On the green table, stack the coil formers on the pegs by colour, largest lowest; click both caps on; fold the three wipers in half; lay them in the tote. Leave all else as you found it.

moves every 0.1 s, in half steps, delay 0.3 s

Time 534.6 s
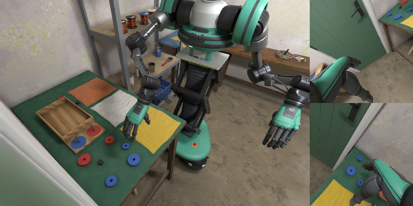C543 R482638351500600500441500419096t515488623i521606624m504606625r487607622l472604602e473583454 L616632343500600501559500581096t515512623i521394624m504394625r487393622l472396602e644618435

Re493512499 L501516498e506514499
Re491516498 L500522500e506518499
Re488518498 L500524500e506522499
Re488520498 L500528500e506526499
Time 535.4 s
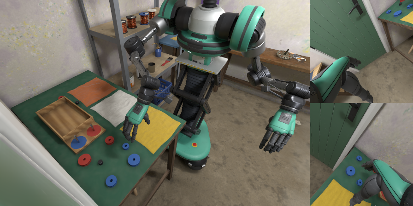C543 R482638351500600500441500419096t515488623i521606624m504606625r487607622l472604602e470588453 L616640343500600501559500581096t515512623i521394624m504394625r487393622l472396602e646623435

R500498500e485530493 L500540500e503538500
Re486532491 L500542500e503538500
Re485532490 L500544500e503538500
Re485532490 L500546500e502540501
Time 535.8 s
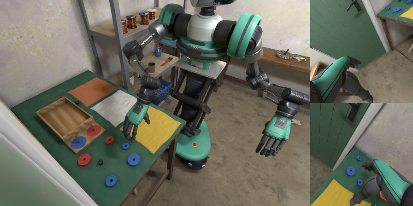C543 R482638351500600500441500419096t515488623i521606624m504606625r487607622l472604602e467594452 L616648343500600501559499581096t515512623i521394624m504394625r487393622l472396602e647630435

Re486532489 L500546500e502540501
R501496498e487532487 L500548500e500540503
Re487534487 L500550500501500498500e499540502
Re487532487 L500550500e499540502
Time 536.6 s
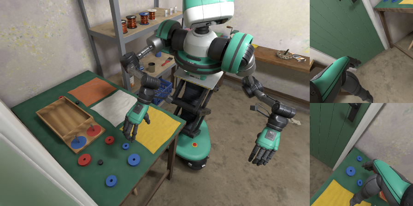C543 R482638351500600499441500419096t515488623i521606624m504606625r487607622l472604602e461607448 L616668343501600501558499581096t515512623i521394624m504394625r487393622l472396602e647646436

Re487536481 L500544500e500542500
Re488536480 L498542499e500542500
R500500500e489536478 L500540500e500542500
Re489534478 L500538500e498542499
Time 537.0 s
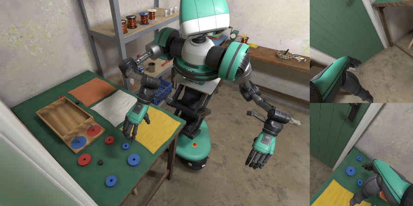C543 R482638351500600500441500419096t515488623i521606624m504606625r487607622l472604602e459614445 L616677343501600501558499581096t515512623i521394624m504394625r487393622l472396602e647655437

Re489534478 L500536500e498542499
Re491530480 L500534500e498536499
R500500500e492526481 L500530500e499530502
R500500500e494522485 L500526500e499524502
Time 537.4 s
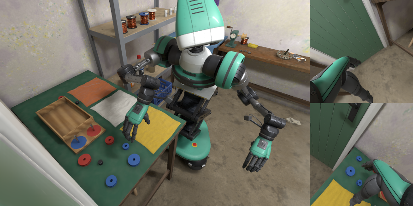C543 R482638351500600499441499419096t515488623i521606624m504606625r487607622l472604602e456621441 L616685343501600501558499581096t515512623i521394624m504394625r487393622l472396602e647663437

Re496520486 L500524500499500502500e499522502
Re496516489 L500520500e500518503
R500504500 L500518503e500514503
L499512502e500510500
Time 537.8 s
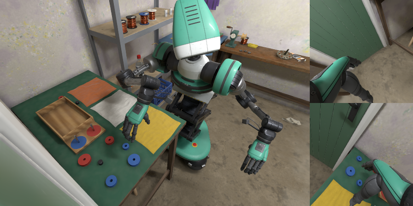C543 R482638351500600500441499419096t515488623i521606624m504606625r487607622l472604602e455627437 L616691343500600501558499581096t515512623i521394624m504394625r487393622l472396602e647670437

L502510501e500506500
hold
hold
hold
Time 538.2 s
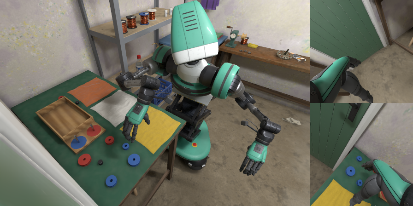C543 R482638351500600500441500419096t515488623i521606624m504606625r487607622l472604602e454630434 L615694343500600501558500581096t515512623i521394624m504394625r487393622l472396602e647673437

hold
Ri501500500r500495501
Rm501500500r500472499l501485506
Ri502500500m502500500r501440477l505454502
Rr502443452l507438477
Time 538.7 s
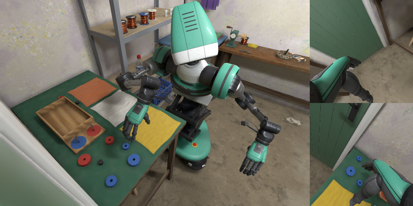C543 R482638351500600500441500419096t515488623i521606624m504606625r487607622l472604602e454630434 L616694343500600501558500581096t515512623i521394624m504394625r487393622l472396602e647673437

Rr506469449l506455454 L500500500
Rr502493473l504484459
Rr500500492
Rr500501496l501500495
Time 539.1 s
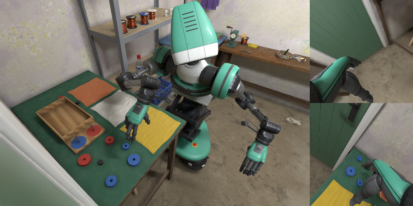C543 R482638351500600500441500419096t515488623i523605624m506606625r490541586l477544592e454630434 L616694343500600501558499581096t515512623i521394624m504394625r487393622l472396602e647673437

R498504496500498500500t500504501i500493501m500496500l501500498
R495512491500494500500t500510501i500492501m500490500
R490524481500490500500t500508501i501493500m500488500l500501499
R484536469500486500500t500506500i501495500m500495500
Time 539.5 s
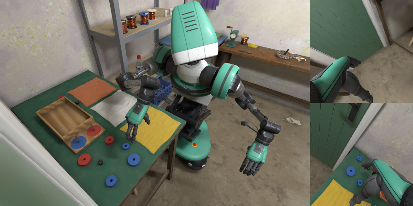C543 R482638351500600500441500419096t515488623i523605624m506606625r490540568l479538561e454630434 L616694343500600501558500581096t515512623i521394624m504394625r487393622l472396602e647673437

R479544459500482500500t500502500i500499500
R478548458498480499500t500512501i499494501m500495500r500500498l500500498
R479546459498480499500t500502500i500498500m500499500r499500500l500500499
R479546459500480500500t500509501i500494501m500495500r500500499l500500499
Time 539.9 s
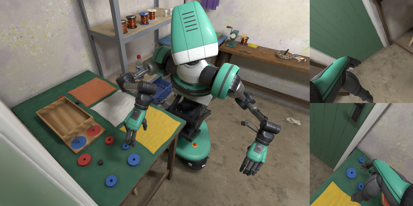C543 R480644346500600500448500415083t515498624i524595625m506596625r491541566l479539560e454632434 L616694343500600501558500581096t515512623i521394624m504394625r487393622l472396602e647673437

R481542461500480500500t500496500i500501500m501500500r500500501l500500501
R484536469498484499500
R490524481497490500500t500495499m500502500
R495512491
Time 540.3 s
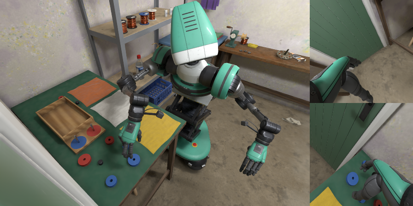C543 R475653337500600501461501408071t515505625i524591626m506592625r490540565l479539559e455636434 L616694343500600501558500581096t515512623i521394624m504394625r487393622l472396602e647673437

hold
R500500500500500500500
hold
hold
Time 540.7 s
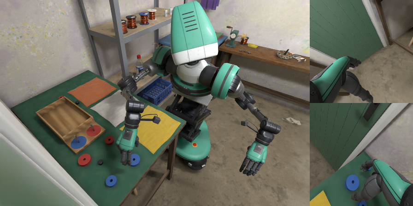C543 R473657333500600500467500406078t515500624i523593626m506593625r490540566l479539560e456638434 L616694343500600501558499581096t515512623i521394624m504394625r487393622l472396602e647673437

R500508500t500502500m500498500
R502520501t500503500m500499500
R500534503t500513501i500495501m500494500r500500498l500500499
R499542502t500502500i500498500m500498500r499500500l501500500
R499540502t500508500i500497500m500496500r500500499l500500499
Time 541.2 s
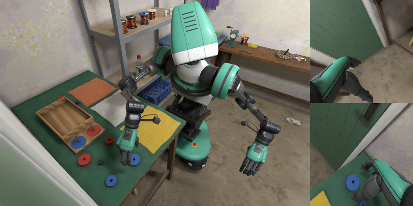C543 R473658333500600500467500406077t515501624i523593626m506593625r490540566l479539560e456638434 L616694343500600501558499581096t515512623i521394624m504394625r487393622l472396602e647673437

R502528501t500495499i500501499m500501500r500500501l500500501
R502514501
R500504500
Rt500498500
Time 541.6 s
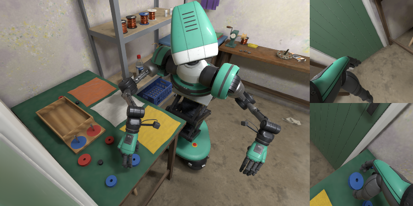C543 R473666334500600500467500406065t515509625i523589626m506589625r490540565l479539559e456642435 L616694343500600501558499581096t515512623i521394624m504394625r487393622l472396602e647673437

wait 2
R500502500
R500504500
R500506500
R502506501
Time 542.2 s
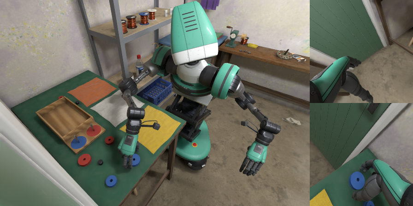C543 R473667334500600500467500406072t515503624i523591625m506590625r490540566l478539560e456643436 L616694343500600501558499581096t515512623i521394624m504394625r487393622l472396602e647673437

hold
R500504500
R500504500
R500506500
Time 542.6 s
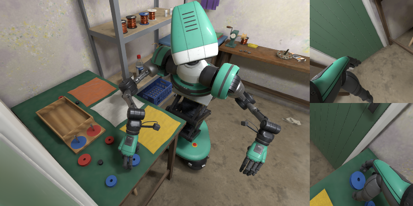C543 R473669334500600500467500406072t515503624i523591625m506590625r490540566l478539560e456643436 L616694343500600501558499581096t515512623i521394624m504394625r487393622l472396602e647673437

R500506500e496496502
R499506502
R499504502
R502504501
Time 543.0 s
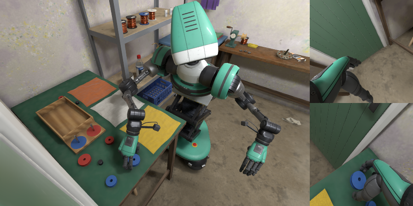C543 R473670334500600500467500406072t515503624i523591625m506590625r490540566l478539560e456644436 L616694343500600501558499581096t515512623i521394624m504394625r487393622l472396602e647673437

hold
hold
hold
R500500500
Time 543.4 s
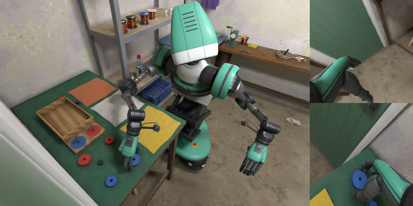C543 R473671334500600500467500406072t515503624i523591625m506590625r490540566l478539560e455643436 L616694343500600501558499581096t515512623i521394624m504394625r487393622l472396602e647673437

R500502500
hold
R499504502
hold
R500500500
hold
hold
Rm501501500
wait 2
R500498500
Rt500504500i500497500m500497500
Rt500509500i500492500m500491500
Rt500513500i500488500m499488500
Rt500512500i500488500m500488500
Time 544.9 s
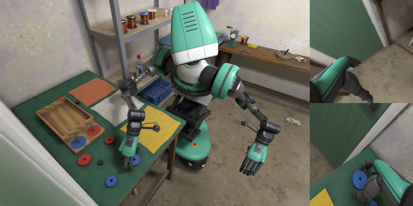C543 R473671334500600500467500406072t515504624i523591625m507590625r490540566l478539560e455644436 L616694343500600501558499581096t515512623i521394624m504394625r487393622l472396602e647673437

Rt500502500i500499500m500499500l501500499
Rt501510499i500498500m500498499r500500498l501500498
Rt501520497i499494499m500494498r500500497l501500497
Rt501522497i499490499m500491498r500500497
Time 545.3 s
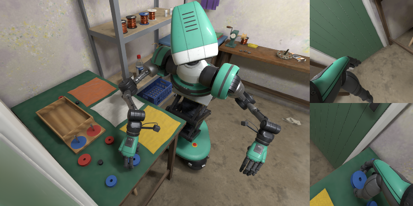C543 R473671334500600500467500406052t515513624i524580626m506579626r490540566l478539560e455644436 L616694343500600501558499581096t515512623i521394624m504394625r487393622l472396602e647673437

Rt501523496i499486498m500487497r500500497l501500497
Rr500500497
Rr500500497l500500498
Rr500500497l500500498
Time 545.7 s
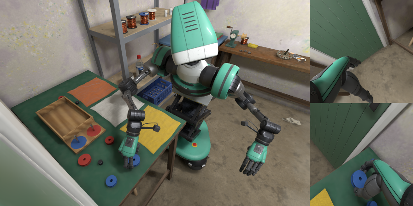C543 R473671334500600500467500406050t515516624i524581625m506581625r490540563l479539557e455644436 L616694343500600501558499581096t515512623i521394624m504394625r487393622l472396602e647673437

hold
Rt502523495r500501497l500501498
hold
R499496502
R499482502r499501499l500501499
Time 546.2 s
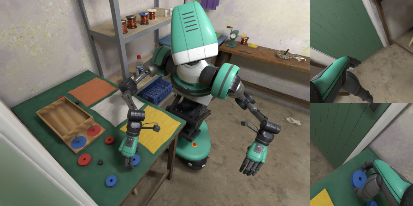C543 R473671334500600500467500406050t515515624i524580625m507580625r490540559l479539554e456644436 L616694343500600501558499581096t515512623i521394624m504394625r487393622l472396602e647673437

R496466502
R479454506
R456450513500502500500r500501499l500501499
R438454519
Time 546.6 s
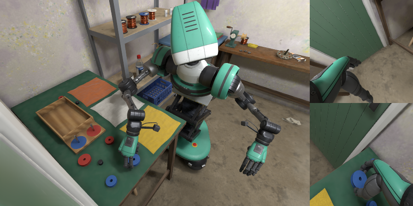C543 R473670334500600500467500406050t515516624i524580625m507580625r490541557l479540552e455643436 L616694343500600501558499581096t515512623i521394624m504394625r487393622l472396602e647673437

R430458522
R428460524
R428460524500502500500
R427462523
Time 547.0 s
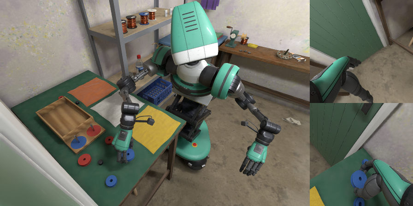C543 R466661336500600500466500406050t515516624i524580625m507580625r490542556l478542551e453639438 L616694343500600501558499581096t515512623i521394624m504394625r487393622l472396602e647673437

R427462523
R424472523500502500500e481478523
R423484524
R420492525
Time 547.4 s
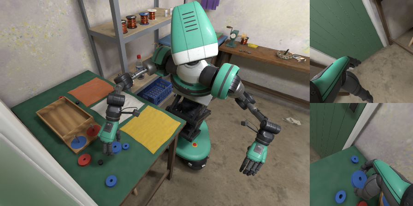C543 R451653341500600500465500406050t515516624i524580625m507580625r490542556l478542551e448636442 L616694343500600501558499581096t515512623i521394624m504394625r487393622l472396602e647673437

R420496525499502502500t503523496r500501500
R419498526
R419498526500502500500
R420496525500502500500
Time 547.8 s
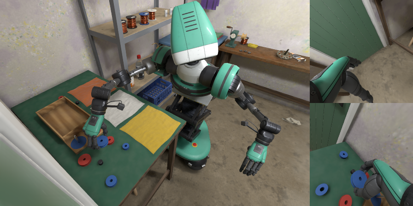C543 R435649345500600500464500407050t515516624i524580625m507580625r490542556l478542551e445633447 L616694343500600501558499581096t515512623i521394624m504394625r487393622l472396602e647673437

R420496525
R419498526502502501500
R421498526
R437496520499502502500
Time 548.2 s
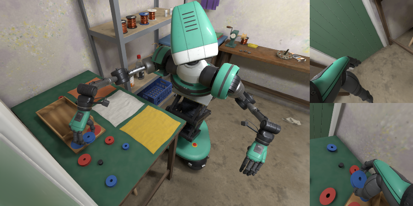C543 R418648351500600500463500407050t516515624i524580625m507579625r490543556l478542551e443632450 L616694343500600501558499581096t515512623i521394624m504394625r487393622l472396602e647673437

R454498514
R475498508
hold
hold
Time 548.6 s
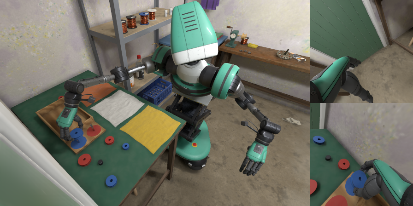C543 R403648355500600500462500407050t516515624i524580625m507579625r490543556l478542551e442629451 L616694343500600501558499581096t515512623i521394624m504394625r487393622l472396602e647673437

hold
hold
hold
R499502502
R495506503
